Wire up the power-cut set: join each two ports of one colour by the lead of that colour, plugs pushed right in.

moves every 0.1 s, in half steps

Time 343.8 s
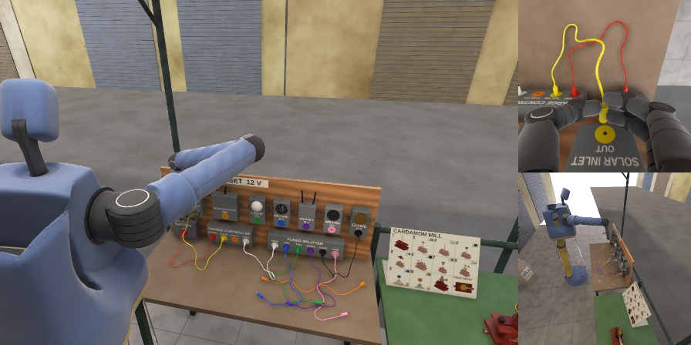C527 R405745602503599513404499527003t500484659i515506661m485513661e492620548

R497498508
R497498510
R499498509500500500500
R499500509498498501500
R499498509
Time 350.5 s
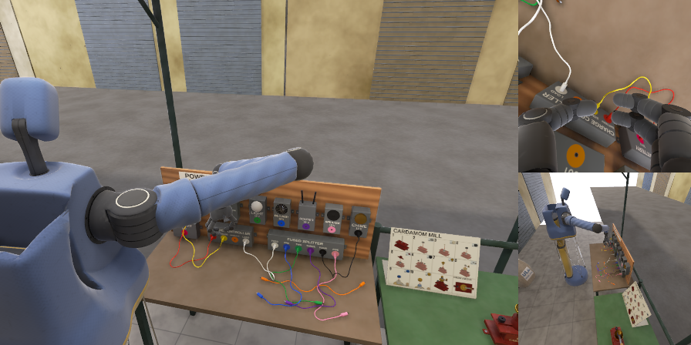C527 R455749575495599512408500461023t500477658i515522660m485522660e536618504

R599518430500462500500t500498500i500502500m500502500e561510389
R599520430500462500500e556512387
R599522430500462500500t500498500m500502500e550512388
R599522430500462500500i500501500e542510389
R600520432500462500500i500501500
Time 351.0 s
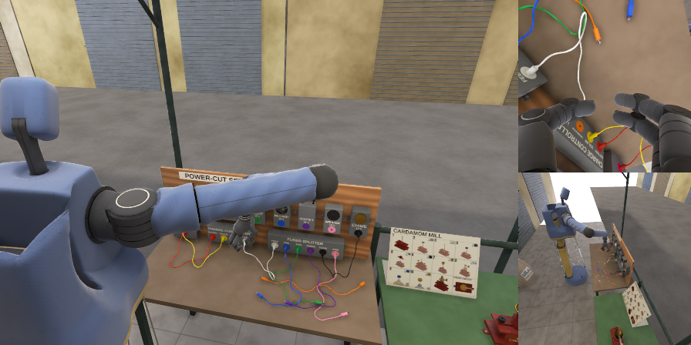C527 R483755557491599510428500431027t500474658i515524660m485524660e550620473

R598522433500462500500i500501500m500501500
R596530434500462500500t500499500i500501500m500501500
R582554441500466500500i500501500
R567578452499474498500e506518467
R540598471499484498500e497522514
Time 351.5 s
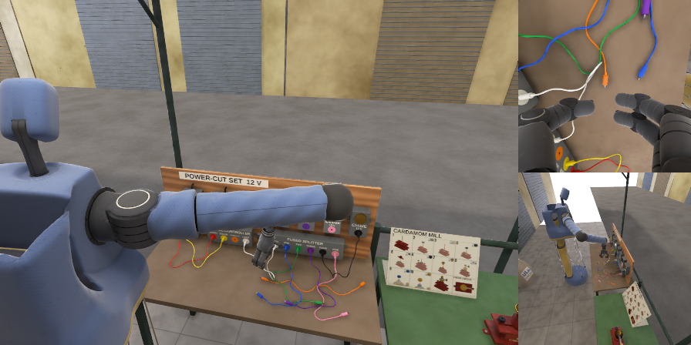C527 R505765542487599507451500413029t500474658i515525660m485525660e555624452

R518606486499492498500
R505586496
R500560496502500499500e494536517
R497528497e498526501
hold
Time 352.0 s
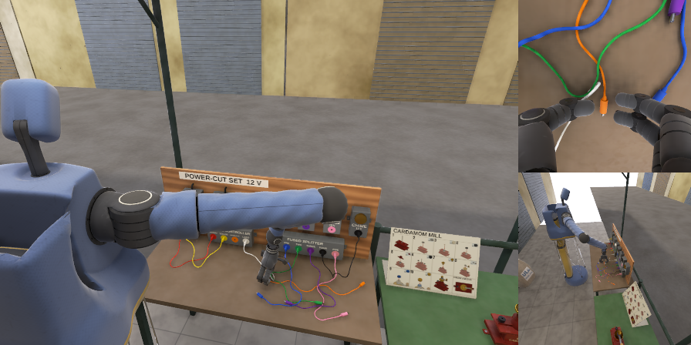C527 R510789539487599505456499410029t500473658i515525660m485525660e554632459

hold
hold
hold
hold
hold
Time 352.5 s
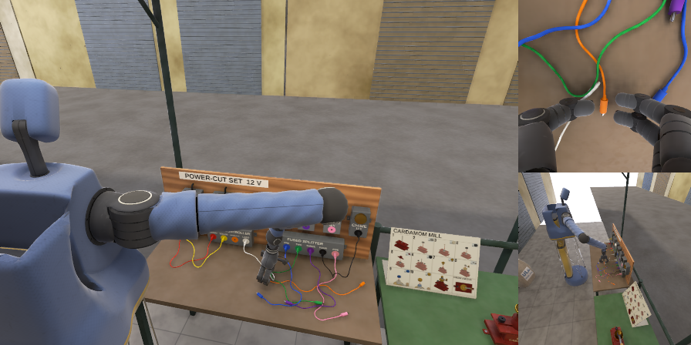C527 R510789539488599506456500410029t500473658i515525660m485525660e554632459

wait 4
R497496499
hold
hold
R497498499i500499500m500499500
R496502500500502500500
R496504500t500502500e499514498
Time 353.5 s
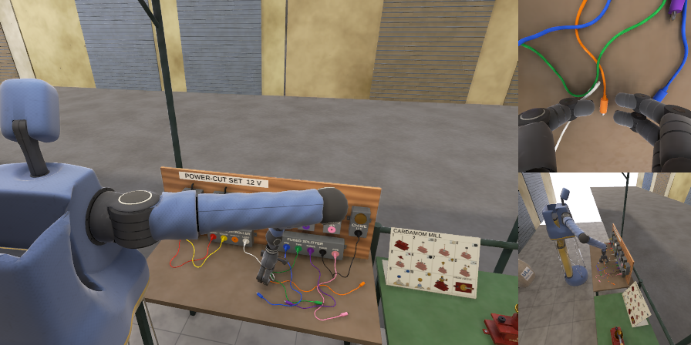C527 R510789539488599506456500410029t500473658i515525660m485525660e554632459

R496506500500502500500t500504499i500498499m500498499e499514498
R497508497t500501500i500499500m500499500e499508503
R496506500502502499500t500503499i500497499m500497499
R496506500t500499500i500499500m500499500
R497506499500502500500t500503499i500497499m500497499
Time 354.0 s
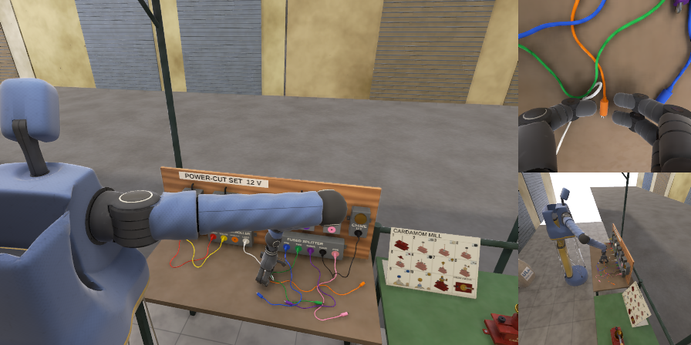C527 R509791539488599507454500411023t500477657i515522660m485522659e553634459

R497508499t500500501i500499500m500499500
R497508499t500503499i500497499m500497499
R497506499t500499501i500500501m500500501
R499506498t500501500i500499500m500499500
R499508498t500499502i500501501m500501501
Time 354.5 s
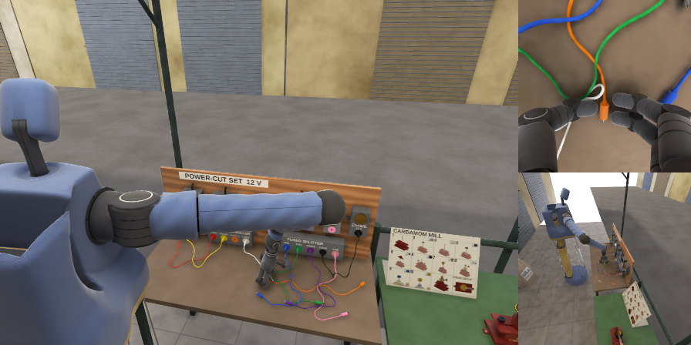C527 R509794539488599506454500411020t500478657i515521660m485521659e553635460

R497508499
R497506499
R497496499i500500501
hold
hold
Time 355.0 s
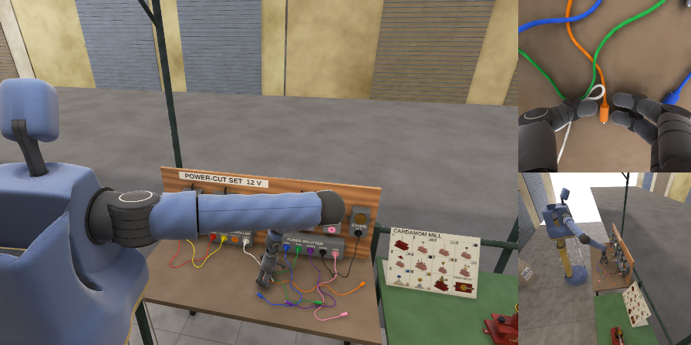C527 R509795540488599506454500411021t500478659i515521660m485521660e553636461

hold
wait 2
Rt500505500i500495500m500495500
hold
Ri500495500m500495500
Rt500504500i500495500m500495500
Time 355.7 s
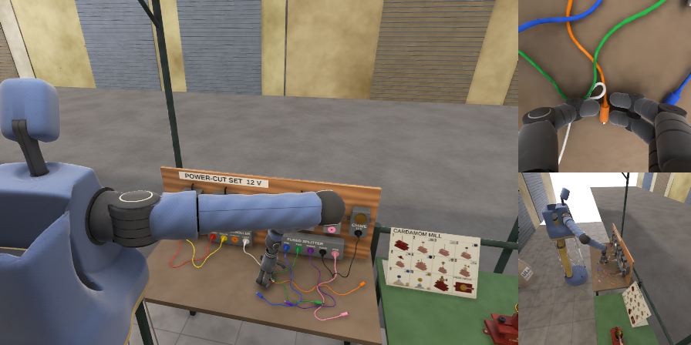C527 R509795540488599507454500411013t500481659i515517660m485517660e553636461

Ri500495500m500495500
Rt500504500i500495500m500495500
Rt500499500i500495500m500500501
Ri500495500m500501500
Ri500495500
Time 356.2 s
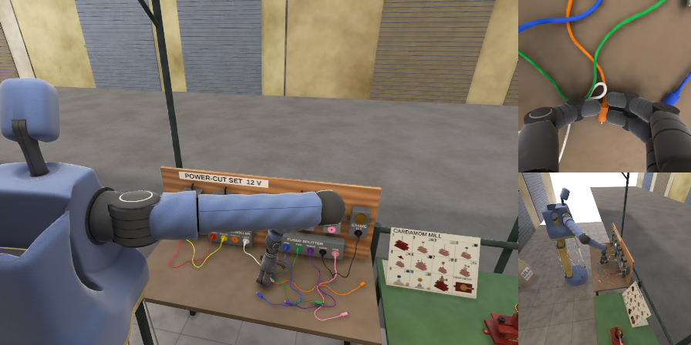C527 R509795540488599506454500411007t500483659i515510660m485513661e553635461

Ri500494500
Ri500494500
Rt500503499i500499499m500498499
Rt500505498i500498498m500496499
hold
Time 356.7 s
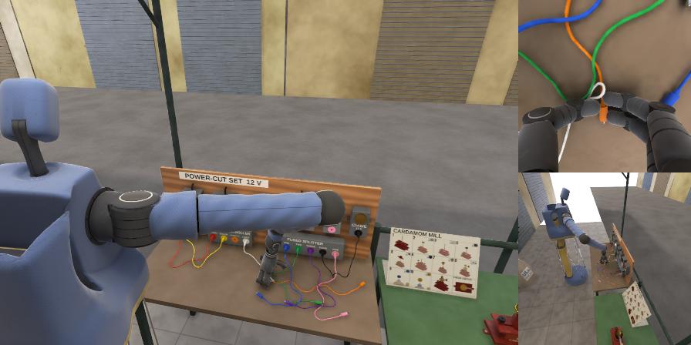C527 R509795540488599506454500411005t500483659i515507660m485514660e553636461

Rt500505498m500496498
hold
hold
hold
hold
hold
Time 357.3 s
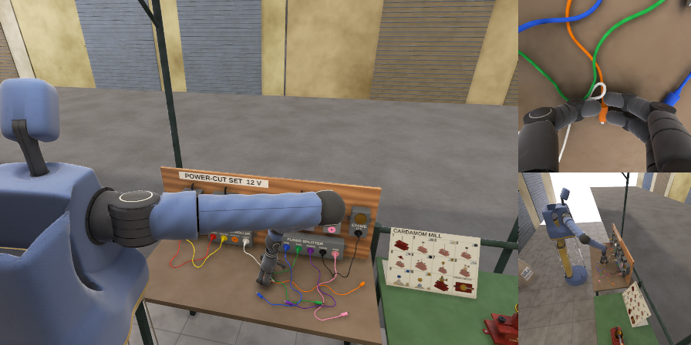C527 R509795540488599506454500411004t500483658i515507661m485513660e553636461

Rt500506497i500496497m500496498
hold
hold
Rt500507497i500494497m500495497
hold
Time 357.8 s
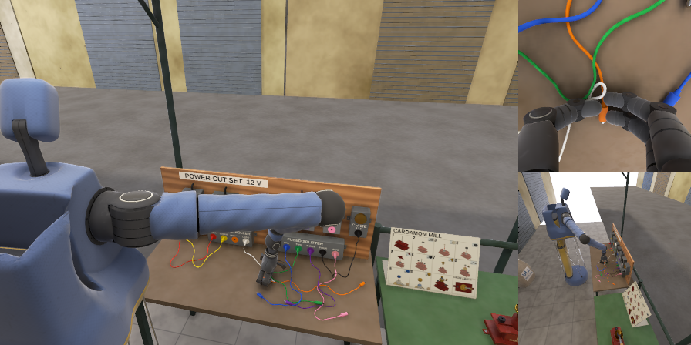C527 R509795540488599506454500411004t500484658i515507660m485513660e553636461

hold
Rt500506497i500496497m500496497
Rt500499499i500505499m500503499
Rt500491502i500515500m500511500
Rt500488501i500512499m500512500
Rt500488501i500515500m500511501
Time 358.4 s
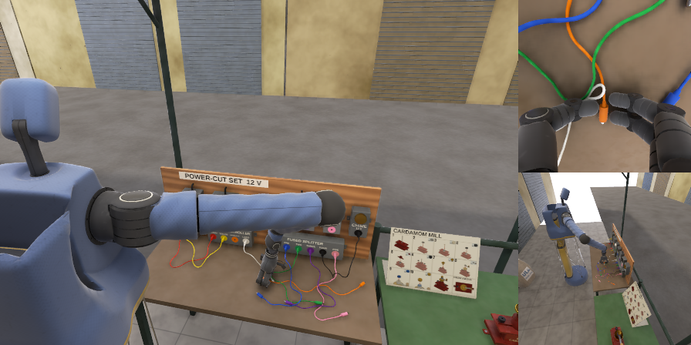C527 R509795539488599506454500411019t500477659i515518660m485521660e553636461

Rt500491500
Rt500494500m500502500
Rt500496500
Ri500501501
Rt500499500
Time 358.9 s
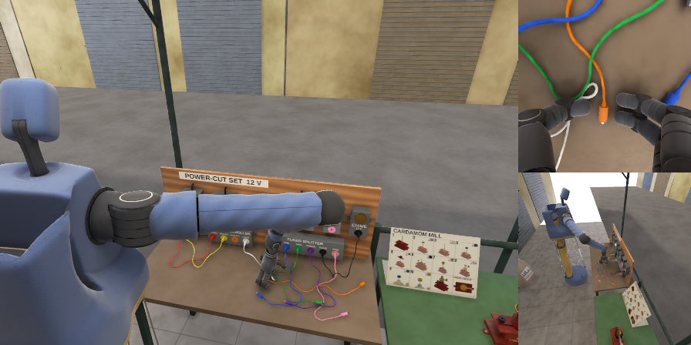C527 R509795540488599506454500411036t500468658i515527660m485526660e553636461

Rt500501500
hold
R497498499t500502501
Rt500502501
Rt500502501
Rt500502500
R497492499t500502500
R497480499
R497470499
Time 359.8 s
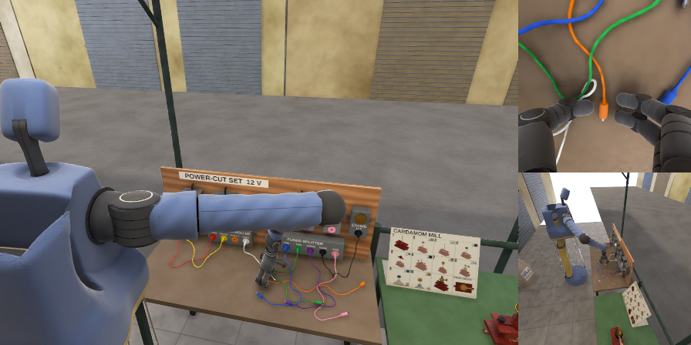C527 R509793540488599506454500411032t500472659i515527660m485526660e553635460

R499466498
R499474498
hold
R497496497
hold
hold
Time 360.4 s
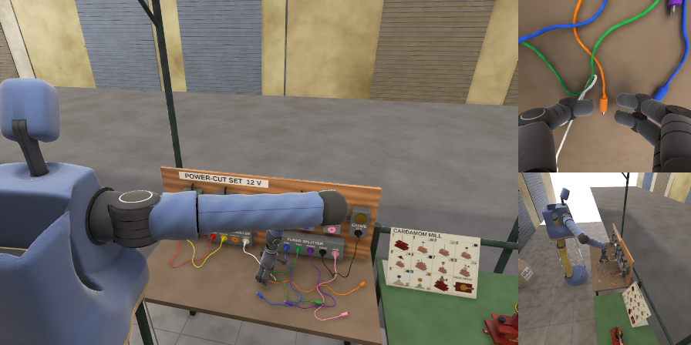C527 R509789540487599506454500411032t500472659i515527660m485526660e554633458

hold
R499474498i500499500
R500460500
R500488500
R497526499
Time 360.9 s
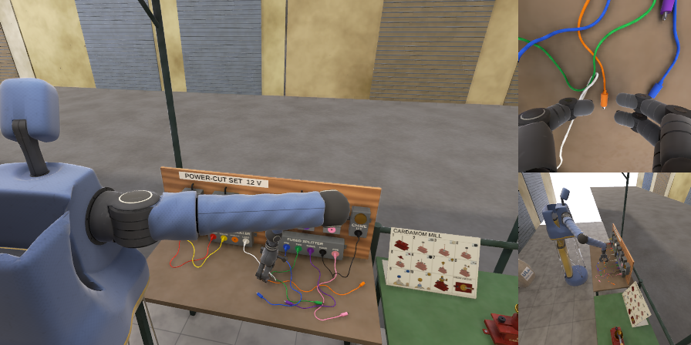C527 R509785540488599507454500411031t500472659i515526660m485526660e554632456

R498528501
hold
hold
hold
hold
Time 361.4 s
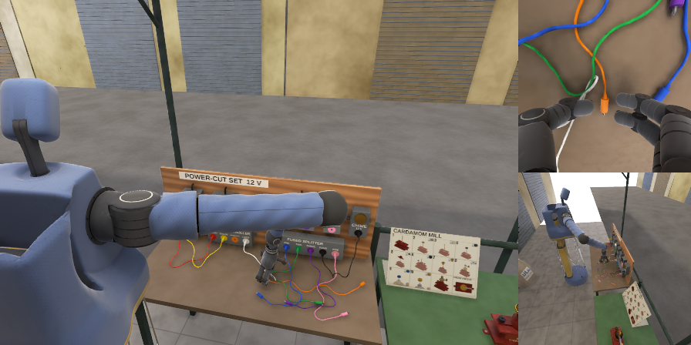C527 R510789540487599506454500411031t500472659i515526660m485526660e554634457

hold
hold
R497500499t500501499i500499499m500499500
R495502498t500503498i500497499m500497499
R493504499t500501500i500499500m500499500
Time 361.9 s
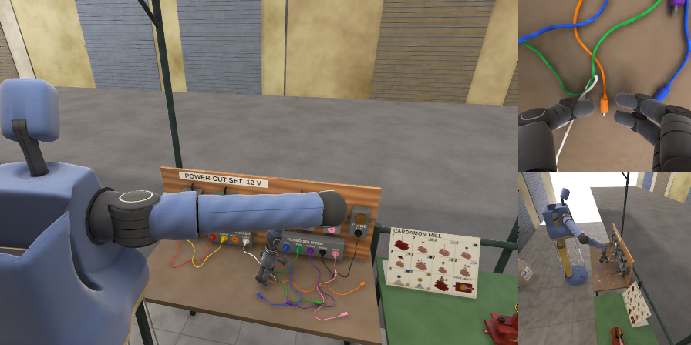C527 R509789540487599506454500411029t500473658i515525660m485525660e554634458

R494506500t500503499i500497499m500497499
R496508500t500499500i500500501m500500501
R495508498t500502499i500498499m500498499
R495508498t500501501i500498501m500498501
R497508499t500502500i500498500m500498500e497500514
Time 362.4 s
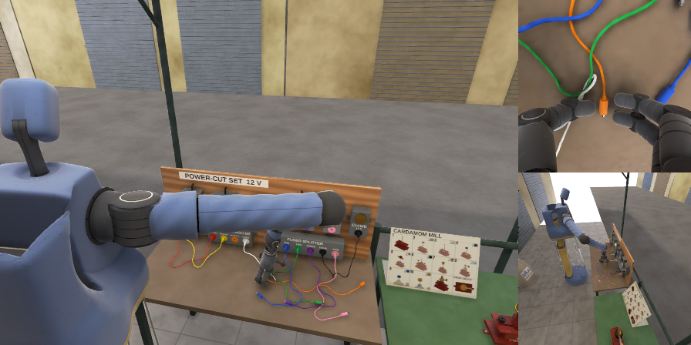C527 R508792540488599506454500411025t500476658i515523660m485523659e553635460

R497508499t500502501e497500514
R497508499t500502499i500498499m500498499e497504510
R497508499t500501500i500499500m500499500e498508505
R499508498i500498500m500498500
R499508496t500499501i500501501m500501501
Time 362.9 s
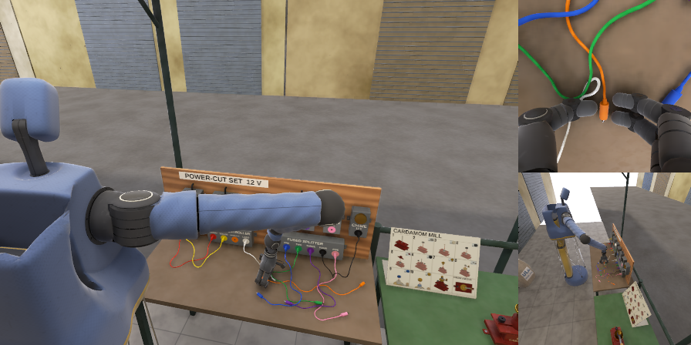C527 R508795540487599506454500411021t500477658i515521659m485521660e553636462

R497496499t500500501i500500501m500500501
Ri500501502
hold
hold
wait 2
Rt500504500i500498501m500496499
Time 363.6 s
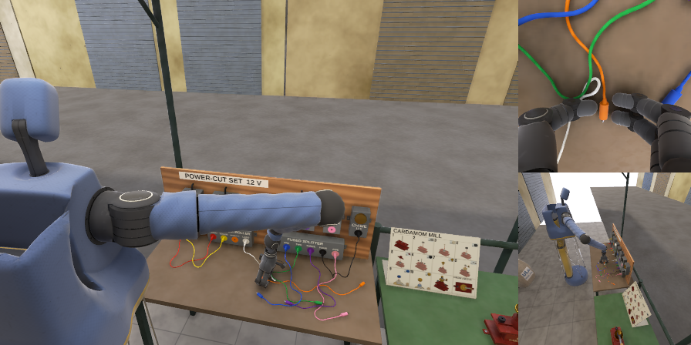C527 R508795540488599506454500411021t500477659i515521660m485521661e553636462

Rt500505500i500496501m500494500
Rt500505500i500496501
Rt500504500i500495500m500495500
Rt500503500i500495500m500494500
Rt500503500i500495501
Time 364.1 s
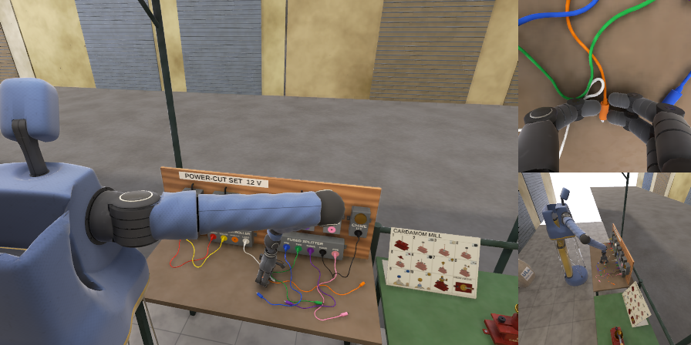C527 R508795540488599506454500411008t500483659i515514660m485514661e553636462

Rt500498499i500495500m500500499
Ri500495500m500501499
Ri500498500
Rt500504499i500499499m500496499
Rt500506499i500499499m500495499
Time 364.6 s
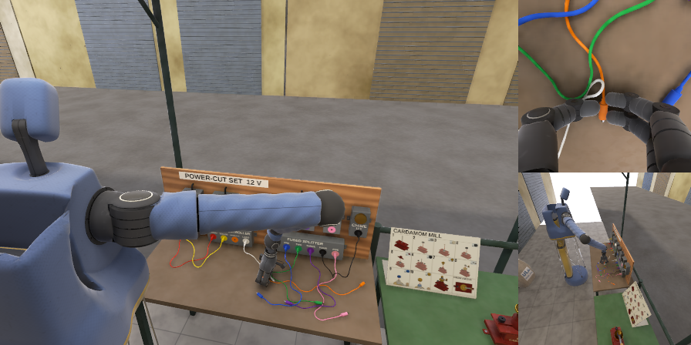C527 R508795540488599506454500411007t500482658i515510660m485513660e553636462

hold
Rm500497499
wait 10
Rt500503499i500499500
Rt500500499i500504500m500502499
Rt500496500i500508500m500506500
